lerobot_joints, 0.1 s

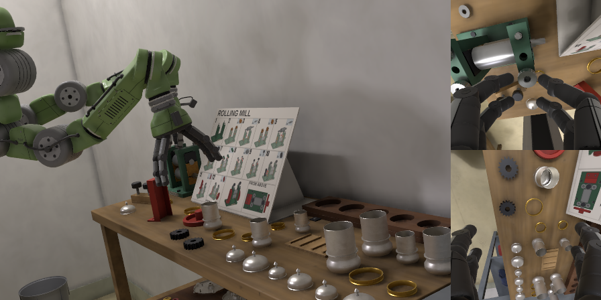R joints 45 -23 86 62 118 150 73, 380 -499 183, 15 -15 -98, 99 1 15, 126, tips 18 -74 147, 18 74 147, -18 74 147, -18 -74 147. L joints -24 32 62 11 58 -144 158, 567 -24 178, -10 3 -99, -23 -97 0, 31, tips 18 23 146, 18 -24 147, -18 -24 146, -18 23 147. Torso joints 713. Base. Camera -193 -1706 430, 48 86 -16, 84 -51 -17
{"right_j1.pos": 45.3, "right_j2.pos": -22.7, "right_j3.pos": 86.4, "right_j4.pos": 62.0, "right_j5.pos": 118.0, "right_j6.pos": 150.2, "right_j7.pos": 72.7, "right_grip.pos": 100, "right_thumb_x.pos": 18.4, "right_thumb_y.pos": -73.9, "right_thumb_z.pos": 146.7, "right_index_x.pos": 18.4, "right_index_y.pos": 73.7, "right_index_z.pos": 146.7, "right_middle_x.pos": -18.4, "right_middle_y.pos": 73.7, "right_middle_z.pos": 146.7, "right_ring_x.pos": -18.4, "right_ring_y.pos": -73.7, "right_ring_z.pos": 146.7, "left_j1.pos": -24.0, "left_j2.pos": 32.0, "left_j3.pos": 62.2, "left_j4.pos": 11.0, "left_j5.pos": 58.1, "left_j6.pos": -144.0, "left_j7.pos": 157.8, "left_grip.pos": 25, "left_thumb_x.pos": 18.1, "left_thumb_y.pos": 23.2, "left_thumb_z.pos": 146.3, "left_index_x.pos": 18.4, "left_index_y.pos": -24.1, "left_index_z.pos": 146.5, "left_middle_x.pos": -18.4, "left_middle_y.pos": -23.9, "left_middle_z.pos": 146.4, "left_ring_x.pos": -18.4, "left_ring_y.pos": 23.3, "left_ring_z.pos": 146.6, "t1.pos": 712.9, "forward.pos": 0.0, "left.pos": 0.0, "turn_left.pos": 0.0}

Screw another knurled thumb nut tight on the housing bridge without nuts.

{"right_j1.pos": 45.3, "right_j2.pos": -22.6, "right_j3.pos": 86.4, "right_j4.pos": 61.9, "right_j5.pos": 118.0, "right_j6.pos": 150.2, "right_j7.pos": 72.7, "right_grip.pos": 100, "right_thumb_x.pos": 18.4, "right_thumb_y.pos": -73.8, "right_thumb_z.pos": 146.7, "right_index_x.pos": 18.4, "right_index_y.pos": 73.6, "right_index_z.pos": 146.7, "right_middle_x.pos": -18.4, "right_middle_y.pos": 73.6, "right_middle_z.pos": 146.7, "right_ring_x.pos": -18.4, "right_ring_y.pos": -73.6, "right_ring_z.pos": 146.7, "left_j1.pos": -24.0, "left_j2.pos": 32.3, "left_j3.pos": 62.3, "left_j4.pos": 10.1, "left_j5.pos": 57.5, "left_j6.pos": -143.1, "left_j7.pos": 160.0, "left_grip.pos": 18, "left_thumb_x.pos": 18.1, "left_thumb_y.pos": 19.7, "left_thumb_z.pos": 146.3, "left_index_x.pos": 18.4, "left_index_y.pos": -19.6, "left_index_z.pos": 146.5, "left_middle_x.pos": -18.4, "left_middle_y.pos": -19.1, "left_middle_z.pos": 146.4, "left_ring_x.pos": -18.4, "left_ring_y.pos": 18.7, "left_ring_z.pos": 146.7, "t1.pos": 712.9, "forward.pos": 0.0, "left.pos": 0.0, "turn_left.pos": 0.0}
